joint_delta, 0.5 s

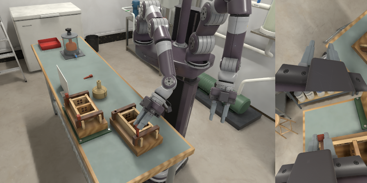R joints -55 47 46 42 109 -43 -57, 505 198 156, 74 -8 -67, -20 -97 -11, 17. L joints 55 17 15 137 -46 -19 17, 295 438 217, 42 20 -89, 43 -90 0, 34. Torso joints 832. Base. Camera 982 615 782, -60 -55 -58, -69 72 3

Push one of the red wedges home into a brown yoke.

R490586414472558446405483 L500499497502496501504500 B500500500
